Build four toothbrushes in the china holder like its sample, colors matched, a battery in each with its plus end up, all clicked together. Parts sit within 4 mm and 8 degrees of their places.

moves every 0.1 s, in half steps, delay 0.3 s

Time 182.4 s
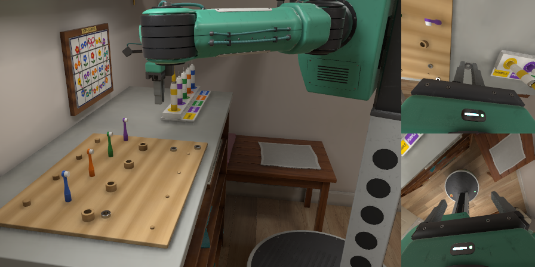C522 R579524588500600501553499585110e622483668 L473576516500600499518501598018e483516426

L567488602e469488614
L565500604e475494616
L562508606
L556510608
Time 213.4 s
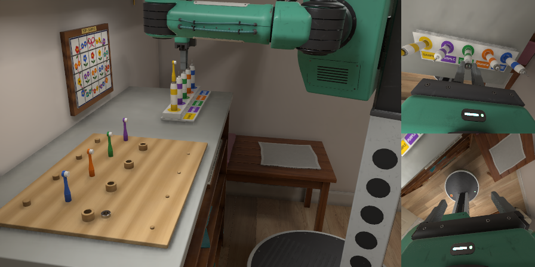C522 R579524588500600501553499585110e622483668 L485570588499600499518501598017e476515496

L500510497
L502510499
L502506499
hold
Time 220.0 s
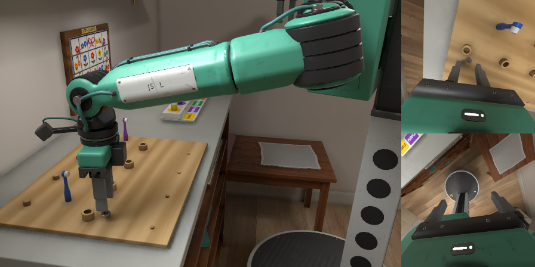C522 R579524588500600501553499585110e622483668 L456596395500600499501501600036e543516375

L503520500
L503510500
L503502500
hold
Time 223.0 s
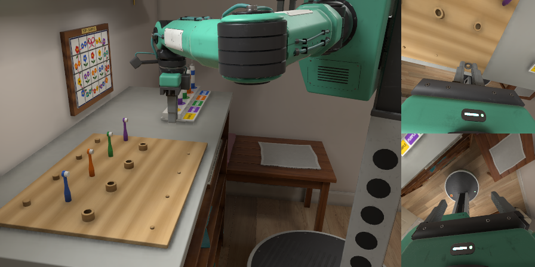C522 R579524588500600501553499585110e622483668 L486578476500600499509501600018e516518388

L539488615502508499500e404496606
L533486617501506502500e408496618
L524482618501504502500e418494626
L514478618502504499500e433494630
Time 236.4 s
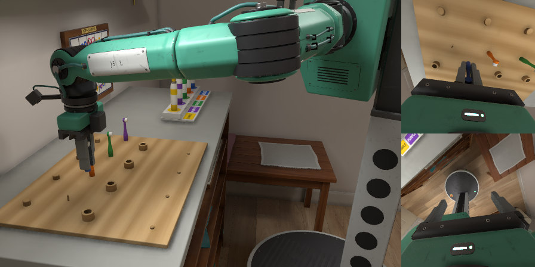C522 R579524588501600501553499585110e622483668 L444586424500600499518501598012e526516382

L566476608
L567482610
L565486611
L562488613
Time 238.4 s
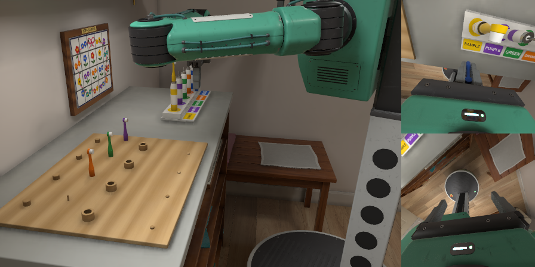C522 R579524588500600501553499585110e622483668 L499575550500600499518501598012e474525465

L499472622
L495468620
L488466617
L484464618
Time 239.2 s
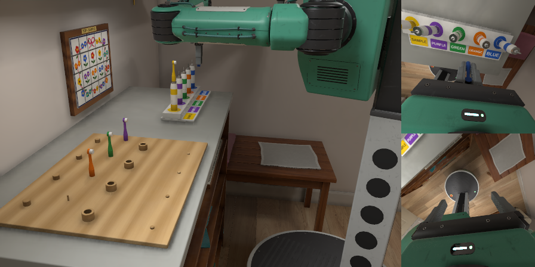C522 R579524588500600501553499585110e622483668 L499564604500600499518501598012e484517516

L479490557
L483502537
L488512518
L495516504
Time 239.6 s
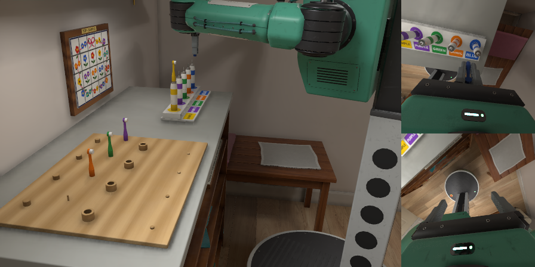C522 R579524588500600501553499585110e622483668 L495559624500600499517501598012e495513533

L498510497
L499502496
hold
hold
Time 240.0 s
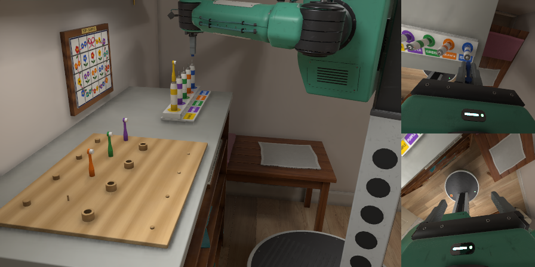C522 R579524588500600501553499585110e622483668 L493562628499600499518501598012e497515535

hold
hold
L499498496
L499498491
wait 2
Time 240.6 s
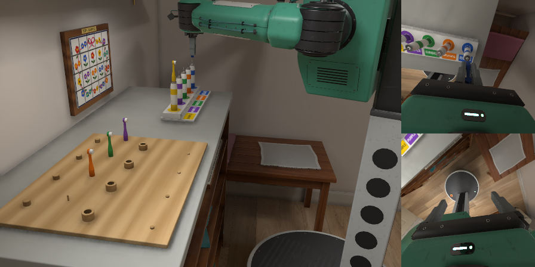C522 R579524588500600501553499585110e622483668 L492562628499600500518501598012e497515535

hold
hold
L500498497
hold
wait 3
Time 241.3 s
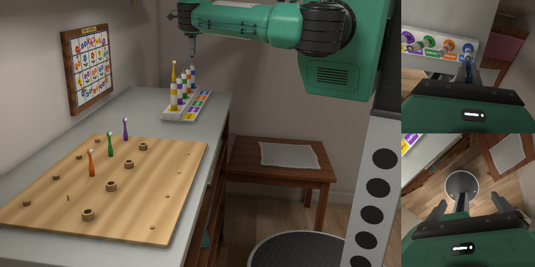C522 R579524588500600501553499585110e622483668 L492562628499600500518501598012e497515535

hold
L502500496
L502502496
L502504496
L500506497
L500506497
L500506497
L502506496
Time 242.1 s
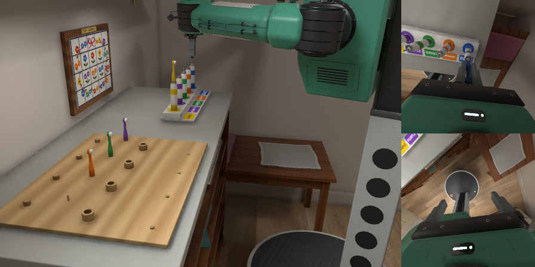C522 R579524588500600501553499585110e622483668 L492563627499600500518501598012e497516535

L501506494
L499504496
hold
hold
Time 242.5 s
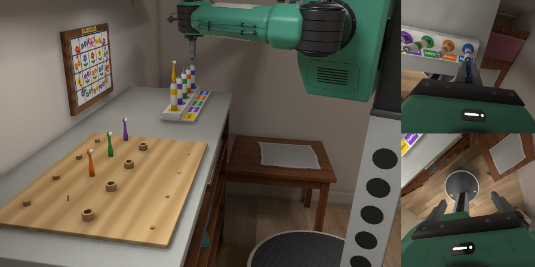C522 R579524588500600501553499585110e622483668 L492565627499600500518501598012e496517534

hold
L502504496
L502510496
L500514497
L500516497
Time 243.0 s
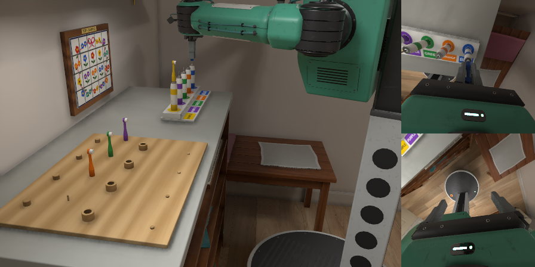C522 R579524588500600501553499585110e622483668 L492566627499600500518501598012e496517534

L500518497
L500518497
L500522497
L500526497e502506503
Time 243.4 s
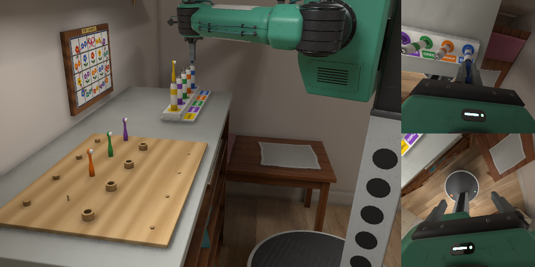C522 R579524588500600501553499585110e622483668 L492568627499600500518500598012e496518534

L500528497e502508503
L499528496
hold
hold
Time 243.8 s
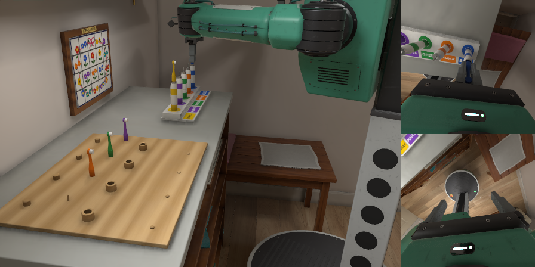C522 R579524588500600501553499585110e622483668 L492569627499600500518500598012e496518534

L499518498
L500506497
L500496497
L502490496
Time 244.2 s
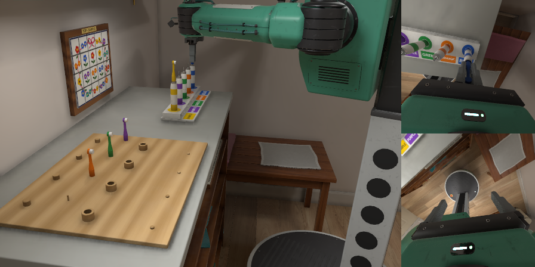C522 R579524588500600501553499585110e622483668 L492569627499600500518500598012e497518535

L502488496
hold
hold
hold
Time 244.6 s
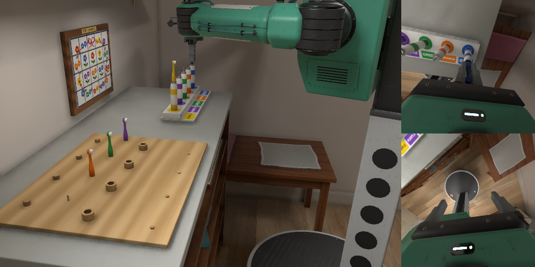C522 R579524588500600500553499585110e622483668 L492568628499600499518501598012e496518534

hold
L500502497
L502506496
hold
L500498497500500500519
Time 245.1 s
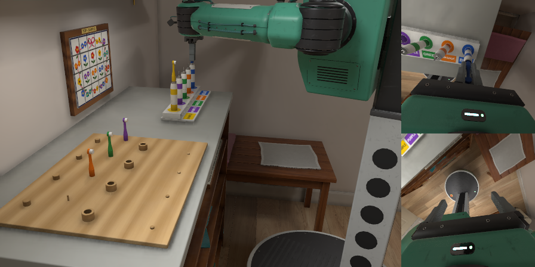C522 R579524588500600501553499585110e622483668 L492568628499600500518501598012e496518534

hold
hold
hold
hold
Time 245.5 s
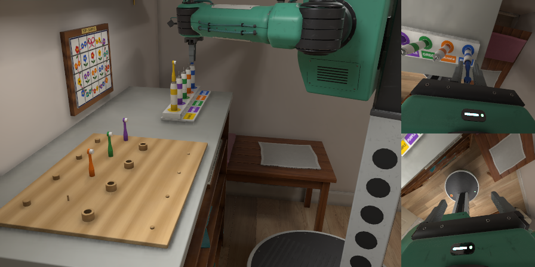C522 R579524588500600501553499585110e622483668 L492569628499600499518501598031e496518534

hold
L504494495
L511488495
L525486487
L539486472
L541488444
L534492417e452502431
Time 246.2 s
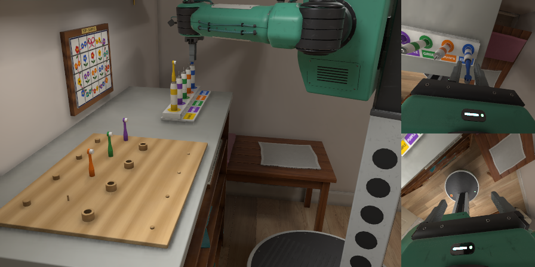C522 R579524588500600501553499585110e622483668 L494567627499600499518501598031e496518533

L518496391e444502409
L503500377e444506395
L491502371
L484504371
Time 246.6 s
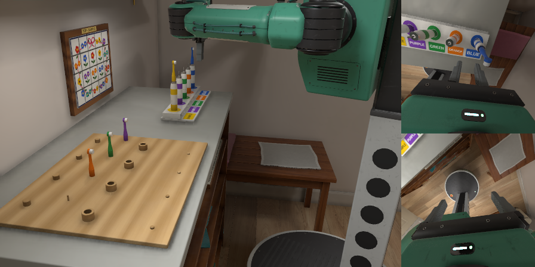C522 R579524588500600500553499585110e621483668 L502566614499600500518500598031e486518519

L480506374
L476508374
L470506373e482506380
L469506375e489502372
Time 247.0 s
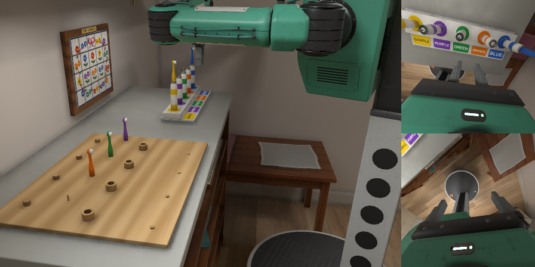C522 R579524588500600500553499585110e622483668 L499566587499600500518500598031e476520493

L469508375e499502375
L467508376
L464506378
L463508377
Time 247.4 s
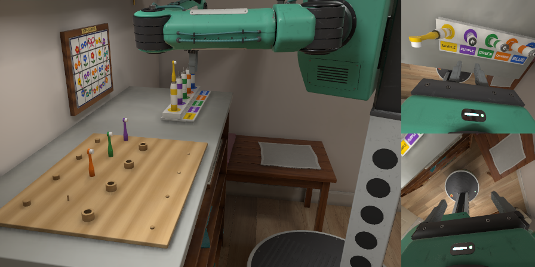C522 R579524588500600501553499585110e622483668 L493568560500600500518500598031e473521466

L462506379
L461504380e543494385
L461506380e551492387
L460506383e555492396
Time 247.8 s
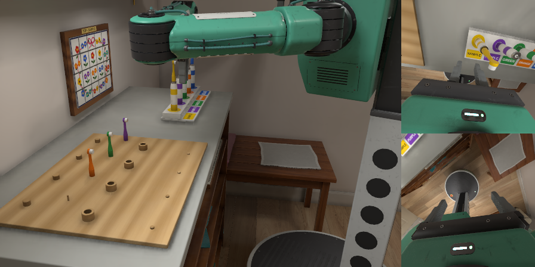C522 R579524588500600501553499585110e622483668 L485570533500600500518500598031e479523437

L458506384e560494405
L454504385e565494409
L454504385
L452504386
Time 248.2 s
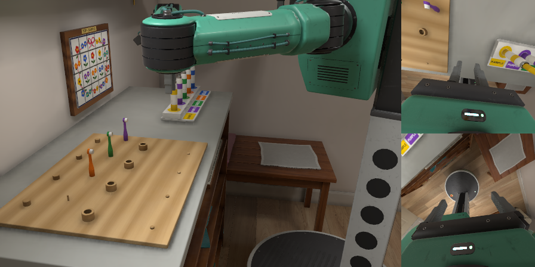C522 R579524588500600501553499585110e622483668 L476572507500600500518500598031e492521412

L448502387
L446502388
L446502391
L443502393
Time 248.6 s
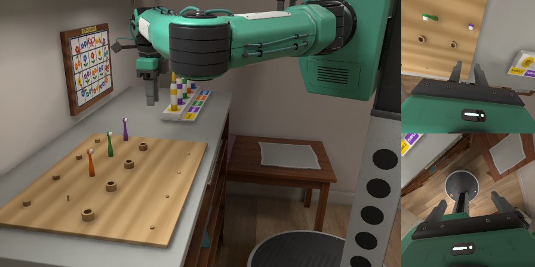C522 R579524588500600501553499585110e622483668 L465573481501600500518500598031e506519396

L439504396
L440506400
L446508411
L452510424
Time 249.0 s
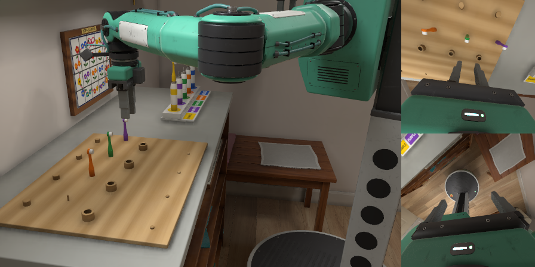C522 R579524588500600501553499585110e622483668 L452574457501600500518500598031e516517388

L463518443
L476522463
L487522482
L496520495
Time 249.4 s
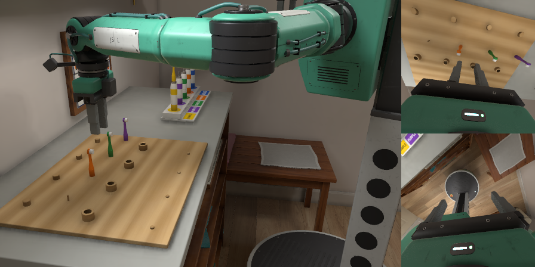C522 R579524588500600501553499585110e622483668 L440577438501600500518500598031e517517387

L501512502
hold
L504496502
hold
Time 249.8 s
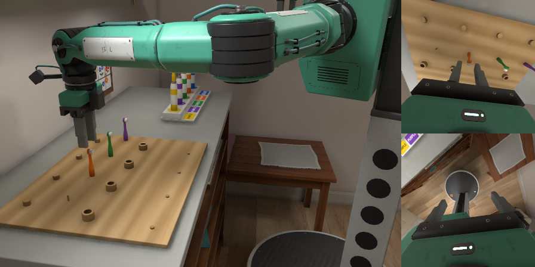C522 R579524588500600501553499585110e622483668 L437582434501600499518501598031e517518388

hold
hold
L504496502
L504496505
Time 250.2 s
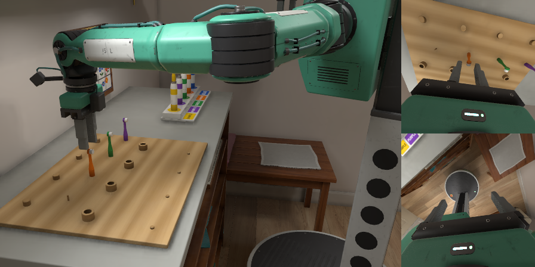C522 R579524588500600501553499585110e622483668 L437582434501600499518501598031e517518388

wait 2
L503500500
L504508502
L504520502
L503538500
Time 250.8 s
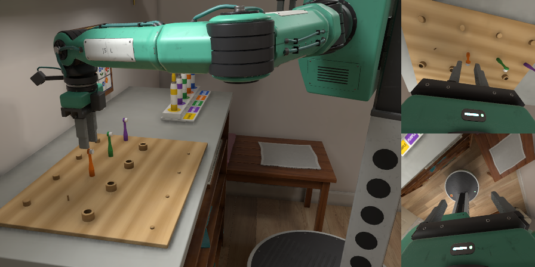C522 R579524588500600501553499585110e622483668 L437582435501600499518501598031e517518388

L503552500
L503556500
L503550500
L503536500
